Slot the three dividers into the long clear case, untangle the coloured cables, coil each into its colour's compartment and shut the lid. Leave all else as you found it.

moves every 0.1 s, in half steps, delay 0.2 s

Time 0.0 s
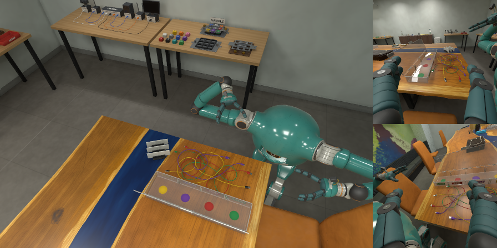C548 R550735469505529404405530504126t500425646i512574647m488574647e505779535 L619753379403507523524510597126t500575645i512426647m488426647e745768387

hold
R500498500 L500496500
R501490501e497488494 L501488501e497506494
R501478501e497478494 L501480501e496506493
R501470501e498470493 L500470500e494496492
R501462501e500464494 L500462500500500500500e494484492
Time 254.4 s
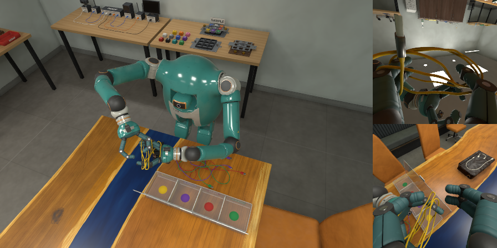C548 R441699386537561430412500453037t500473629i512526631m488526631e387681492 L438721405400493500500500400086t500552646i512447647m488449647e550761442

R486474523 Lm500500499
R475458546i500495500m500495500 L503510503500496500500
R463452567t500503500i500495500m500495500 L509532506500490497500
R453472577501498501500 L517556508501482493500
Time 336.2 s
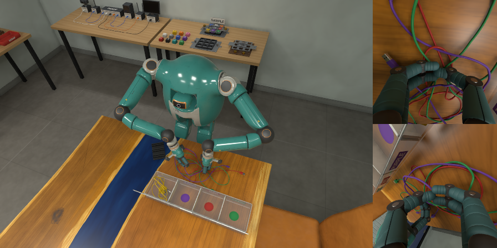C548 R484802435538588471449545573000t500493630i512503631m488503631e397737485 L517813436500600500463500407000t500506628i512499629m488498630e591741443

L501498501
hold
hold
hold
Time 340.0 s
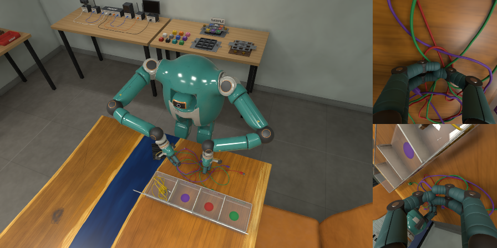C548 R473790430542585468452551571000t500493630i512503631m488503631e387730490 L517813436500600500463500407000t500505628i512501629m488499630e591741443

R499498499
hold
hold
L501506501
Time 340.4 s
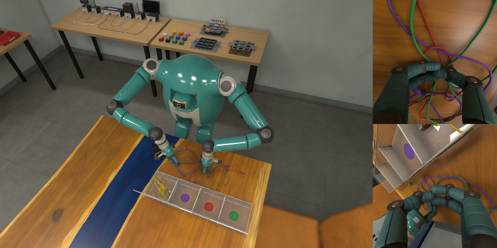C548 R472790429542585468452551571000t500493630i512503631m488503631e387730490 L517813436500600500463500407000t500505628i512501629m488499630e591741443

R500500500
R496496499
R494494497
R493492496
R491492494
R491492494
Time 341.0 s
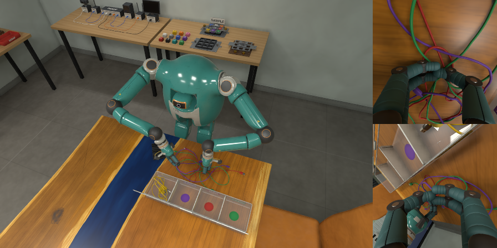C548 R472789429542585468452551571000t500493630i512503631m488503631e387729490 L517813436500600500463500407000t500505628i512501629m488499630e591741443

R493492496
R491492497
R493492496
R493492496
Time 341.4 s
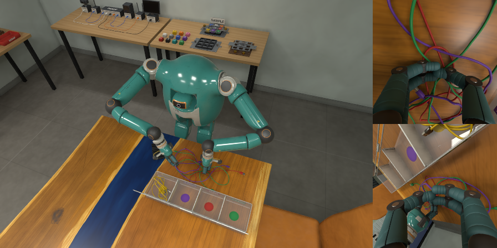C548 R470787428542585468452551571000t500493630i512503631m488503631e386728491 L517813436500600500463500407000t500505628i512501629m488499630e591741443

R493492496
R493492496
R493492496
R491492494
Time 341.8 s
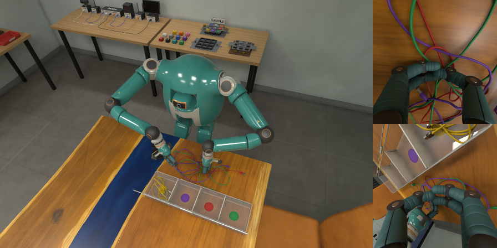C548 R468785428542585468452551571000t500493630i512503631m488503631e385726491 L517813436500600500463500407000t500505628i512501629m488499630e591741443

R491492494
R493492496
R494492497
R493492496
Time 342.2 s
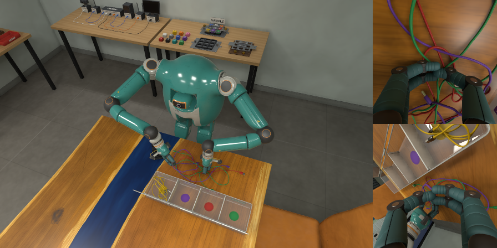C548 R466783427542585468452551571000t500493630i512503631m488503631e384725491 L517813436500600500463500407000t500505628i512501629m488499630e591741443

R493494496
R491494497
R494494497
hold
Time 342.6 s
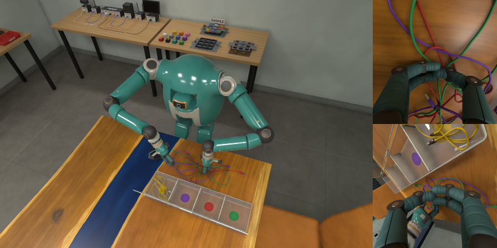C548 R465782426542585468452551571000t500493630i512503631m488503631e383724492 L517813436500600500463500407000t500505628i512501629m488499630e591741443

hold
hold
hold
R499500499
